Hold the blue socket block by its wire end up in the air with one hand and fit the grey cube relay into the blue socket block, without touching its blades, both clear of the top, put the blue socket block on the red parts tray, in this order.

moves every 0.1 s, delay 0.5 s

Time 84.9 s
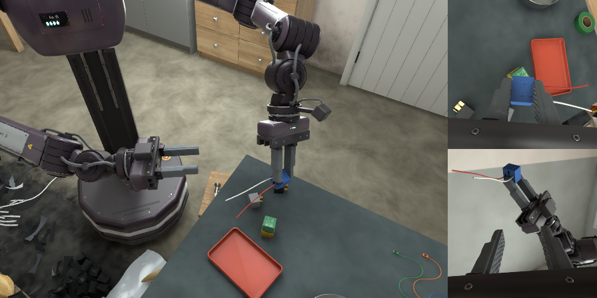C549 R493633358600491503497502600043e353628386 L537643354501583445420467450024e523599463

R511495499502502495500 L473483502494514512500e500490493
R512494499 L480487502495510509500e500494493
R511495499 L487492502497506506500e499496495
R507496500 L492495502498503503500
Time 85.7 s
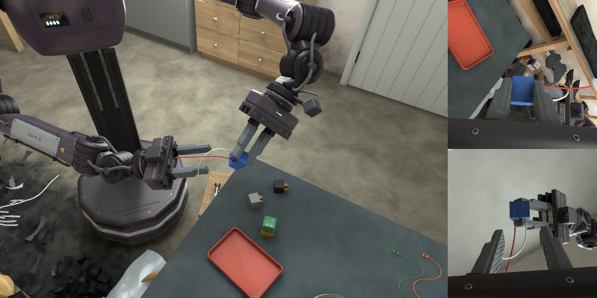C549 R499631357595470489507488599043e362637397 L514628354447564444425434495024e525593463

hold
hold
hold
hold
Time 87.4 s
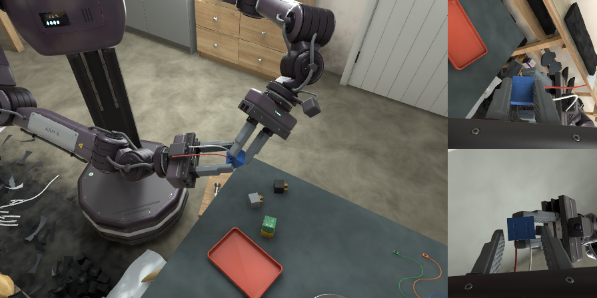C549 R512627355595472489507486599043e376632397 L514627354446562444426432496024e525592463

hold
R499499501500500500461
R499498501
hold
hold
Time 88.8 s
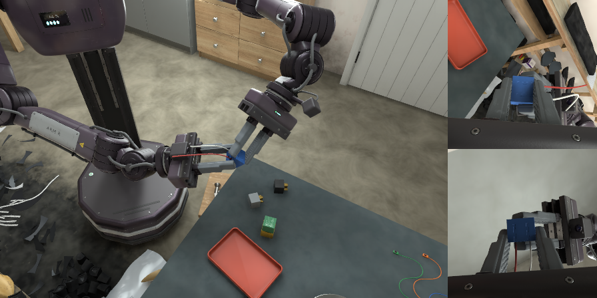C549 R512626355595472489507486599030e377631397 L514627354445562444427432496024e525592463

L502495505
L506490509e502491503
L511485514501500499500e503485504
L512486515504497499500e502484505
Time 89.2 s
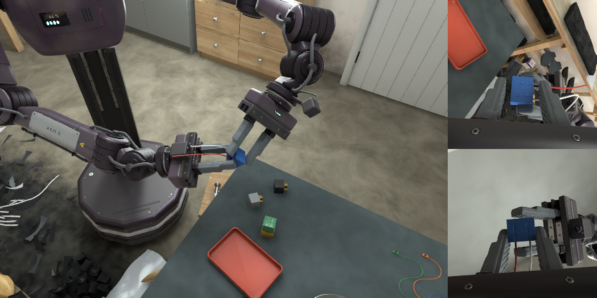C549 R512626355595472489507486599030e377631397 L513627354445562444427432496038e525592463

L510492513508494498500e501487500
R496498501497501501500 L507501508512490497500e500486497
R493498502493502502500 L503509503516486496500e499485493
R489498504485504504500e488497491 L501514502517483495503e497487490
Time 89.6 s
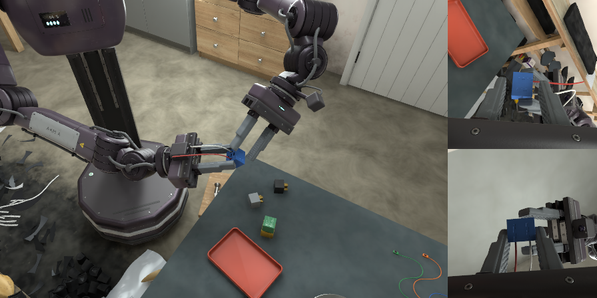C549 R512627355595472489507486599030e376631397 L516624357446562444426432496038e525590465

R483497507476507508500 L500516502517482494500e496488488
R479495509469508510500 L500517502516481493500e495486486
R477497510466507511500 L500518502516480493500e494487483
R477495509465506511500 L501518502515479493500e492485480
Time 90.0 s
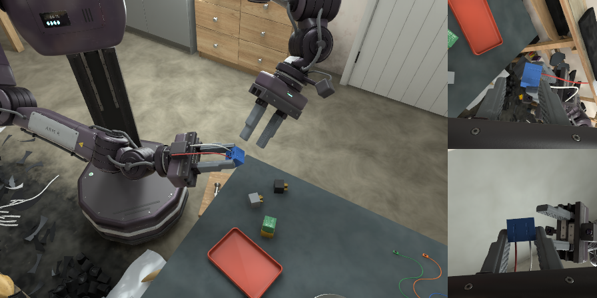C549 R511626356596473489509491599030e374632396 L521624361456574449426438473038e526582467

R477496509464506511500 L502519502513479492500e491486479
R477497510464505511500 L502519502512479491500e489486477
R477496509464504511500 L501520502511479490500e487486475
R476496509464503511500 L501521502510479490500e485487474
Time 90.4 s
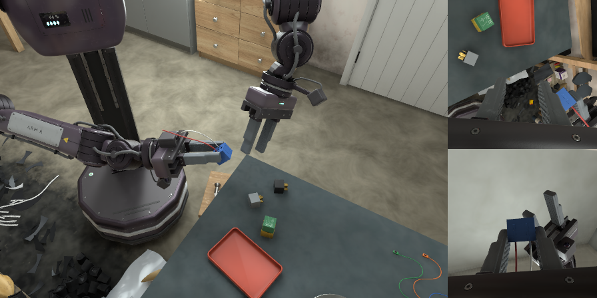C549 R504625358597479488517529594030e365630391 L521631361474587458433453443040e525578464

R476496509464502511500 L501521503509478489500e482489470
R477495510464501511500 L501522503508478488500e479492468
R477495510464501512500 L501522502507478488500e476497466
R477496509464500512500 L501523503506478487500
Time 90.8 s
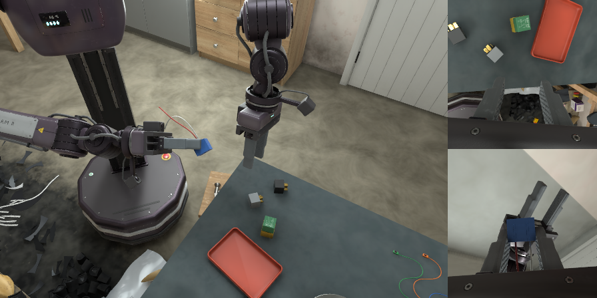C549 R495624362599489488516577562030e352622382 L523640362496596472452474416041e522572456

R477496509464498511500 L501524503505478486500e472510465
R477497509465497511500 L501524503504479486500e468512464
R478497509467497511500 L501522502502481486500e467517465
R482497507473497509500 L500519502501485488500
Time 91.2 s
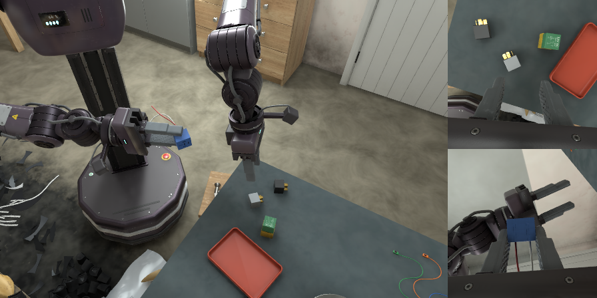C549 R484623365599499488502599511030e342611377 L524650362519597488480492402041e515567445

R487497506481498506500 L499513503501489492500
R493498504489499503500 L500507503501494495500
L500503502500498498500
hold
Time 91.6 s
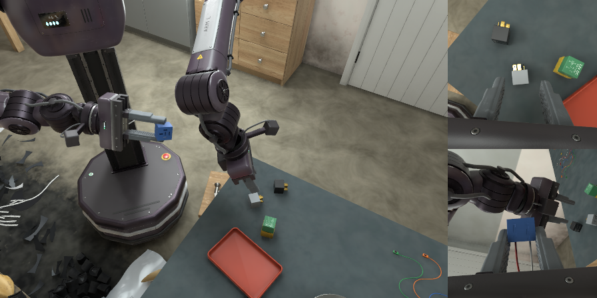C549 R473621369599510488485587452030e330596374 L525662363542591507515501401041e501571427

hold
R499499501
L499498501
hold
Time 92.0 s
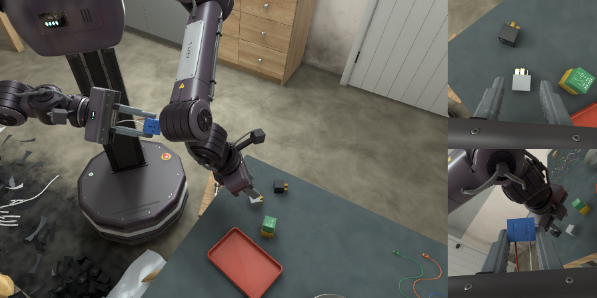C549 R470621370598514488482575436030e328592374 L525666363548587513526500403041e496576422

hold
hold
L501504502
L502511502
L502519503
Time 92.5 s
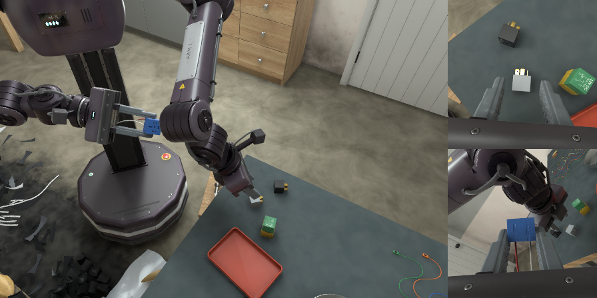C549 R470621370598514488482575436030e328592374 L525666363548587513526500403041e496576422

L503524502
L502524502
L501521502500501499500
L500515502
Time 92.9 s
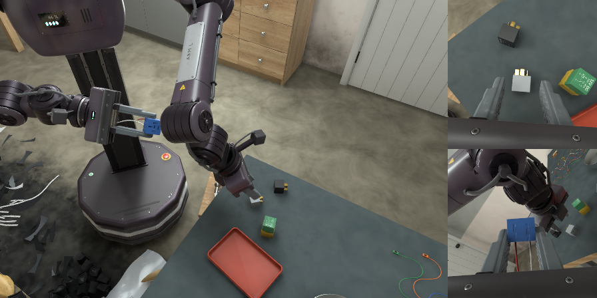C549 R470621370598514488482575436030e328593374 L526667364548587513526500403041e496576422

L499509502500500500500
L499503501
hold
L499499502
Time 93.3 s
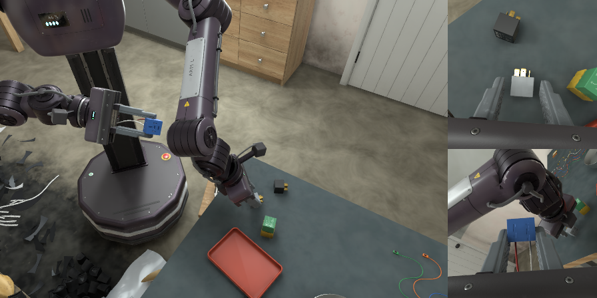C549 R470621370598514488482575436030e328593374 L527679364548587513525500403041e494584420

L499499502500500500460
hold
hold
hold
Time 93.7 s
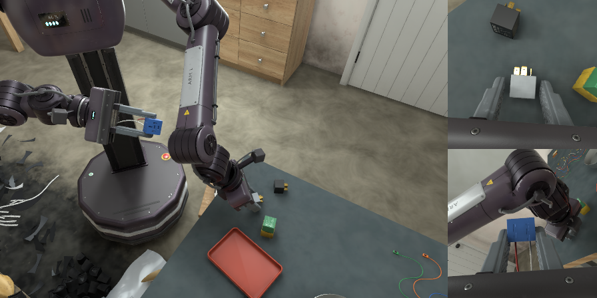C549 R470621370598514488482575436030e328593374 L527682364548587513526500403041e493586420

hold
hold
hold
hold
hold
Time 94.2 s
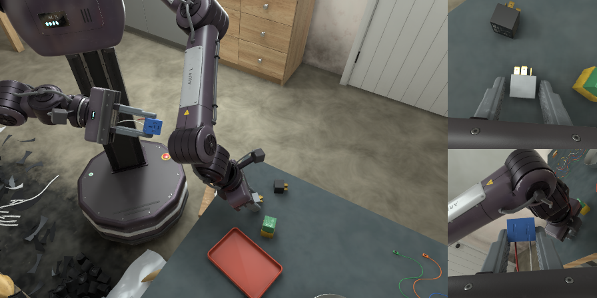C549 R470621370598514488482575436030e328593374 L527682364548587513526500403033e493586420

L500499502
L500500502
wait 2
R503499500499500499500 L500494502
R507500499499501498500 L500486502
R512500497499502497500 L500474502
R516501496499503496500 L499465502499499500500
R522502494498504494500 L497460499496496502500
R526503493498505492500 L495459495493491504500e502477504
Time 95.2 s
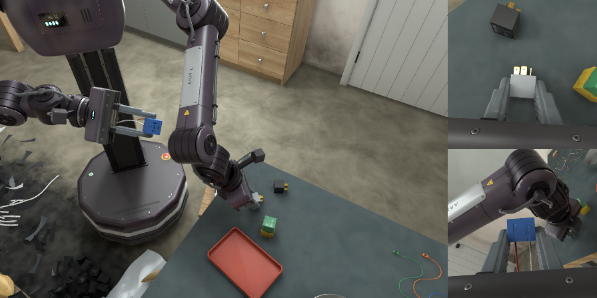C549 R470621370598514488482575436030e328593374 L527682364548587513525500403027e493586420

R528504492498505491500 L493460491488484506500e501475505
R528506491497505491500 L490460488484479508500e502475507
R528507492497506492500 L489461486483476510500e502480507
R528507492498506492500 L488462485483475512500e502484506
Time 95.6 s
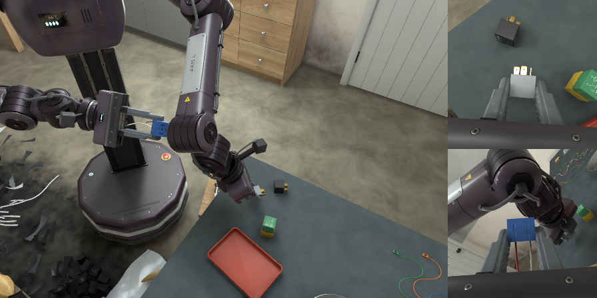C549 R475621369599509485484575436030e333596374 L527672364548587513526500403028e496580422

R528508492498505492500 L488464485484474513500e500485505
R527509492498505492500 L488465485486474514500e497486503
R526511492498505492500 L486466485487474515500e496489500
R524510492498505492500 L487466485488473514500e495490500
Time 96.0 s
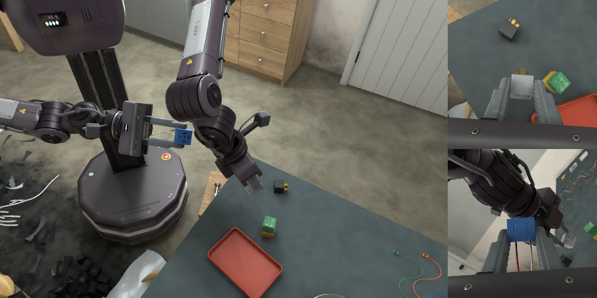C549 R489624365597495477489574434030e351607375 L524652359537593505551484416027e500566427

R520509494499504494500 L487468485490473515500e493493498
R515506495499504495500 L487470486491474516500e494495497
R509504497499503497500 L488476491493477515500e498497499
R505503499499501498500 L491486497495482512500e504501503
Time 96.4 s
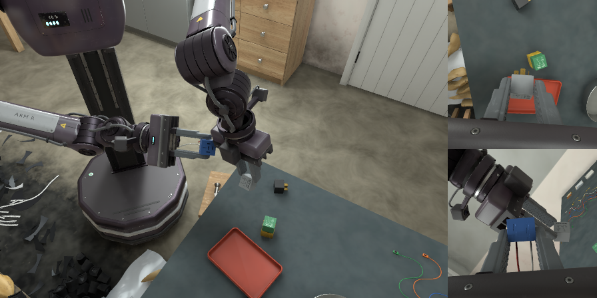C549 R501628361594484471492574433030e363615380 L520639353520598495580481443027e500560430

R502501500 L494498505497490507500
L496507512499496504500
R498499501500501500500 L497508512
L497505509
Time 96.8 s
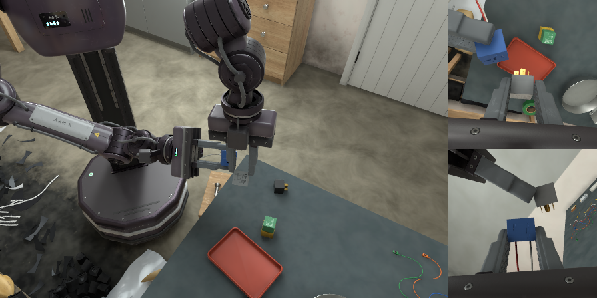C549 R511632358590474465495573432030e380622392 L514623345500598481599497487027e500555432

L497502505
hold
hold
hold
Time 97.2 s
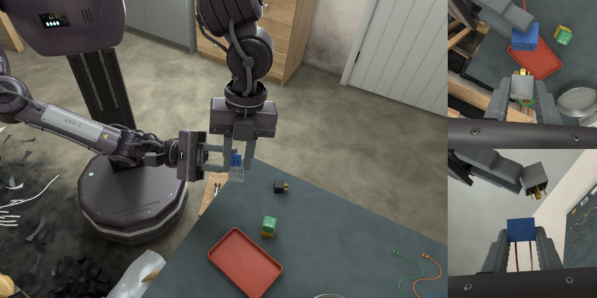C549 R513633358590472465496573431030e381623393 L513623346493597477600507500027e505556436

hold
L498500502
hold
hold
